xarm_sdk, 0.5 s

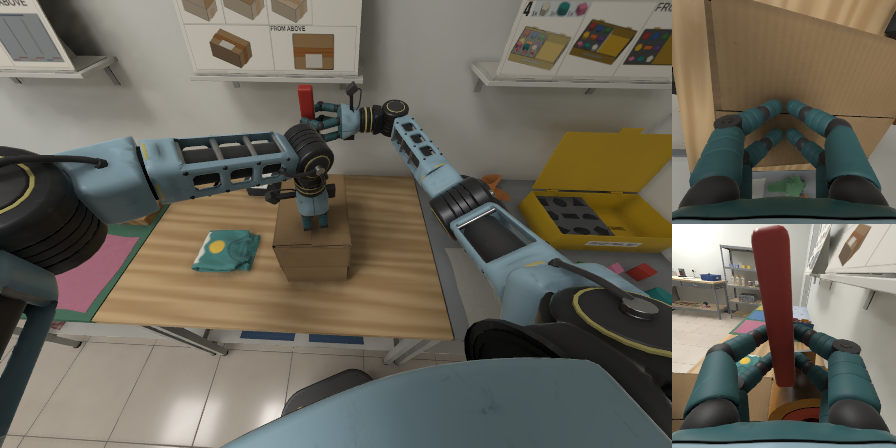R 678 -150 345, 31 95 -3, 95 -31 9, 15, tips 18 -17 131, 19 14 130, -19 16 131, -19 -15 130. L 478 -98 210, 19 -3 -98, 97 -15 20, 3, tips 18 10 131, 19 -9 131, -19 -8 131, -19 10 131. Base. Head -20 52. Camera 125 -27 640, 58 -21 -79, -34 -94 0
right.set_servo_cartesian([678.0, -150.0, 345.4, 109.8, -84.2, 142.2])
right.set_gripper_position(115)
right.move_thumb(18.1, -17.4, 130.6)
right.move_index(18.6, 14.0, 130.2)
right.move_middle(-18.6, 16.4, 130.9)
right.move_ring(-18.6, -14.9, 130.5)
left.set_servo_cartesian([478.4, -98.3, 209.5, 168.7, 0.0, 81.1])
left.set_gripper_position(25)
left.move_thumb(18.4, 10.0, 130.9)
left.move_index(18.6, -9.5, 130.7)
left.move_middle(-18.6, -8.5, 130.6)
left.move_ring(-18.6, 9.9, 131.1)
base.move(0.0, 0.0, 0.0)
head.move(-20.0, 51.6)

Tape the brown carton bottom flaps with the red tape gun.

right.set_servo_cartesian([678.2, -150.3, 357.1, 113.9, -85.2, 138.2])
right.set_gripper_position(1)
right.move_thumb(18.6, 6.1, 119.9)
right.move_index(18.6, -22.6, 105.0)
right.move_middle(-18.6, -23.1, 104.5)
right.move_ring(-18.6, 21.6, 104.8)
left.set_servo_cartesian([479.8, -98.3, 204.2, 168.5, 0.2, 80.9])
left.set_gripper_position(45)
left.move_thumb(18.3, 10.1, 130.9)
left.move_index(18.6, -12.0, 131.8)
left.move_middle(-18.6, -15.7, 132.6)
left.move_ring(-18.6, 10.0, 131.5)
base.move(-0.2, 0.0, 0.0)
